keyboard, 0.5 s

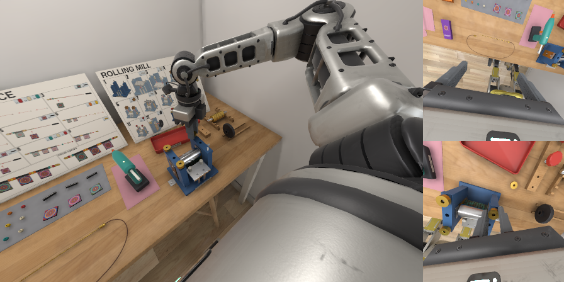R -63 330 357, -1 100 0, 36 0 93, 22. L -353 112 18, 0 100 0, 76 0 64, 110. Base. Head -40 46. Camera 464, 0 72 69, 100 0 0

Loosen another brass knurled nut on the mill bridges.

R> s1 q60 x22
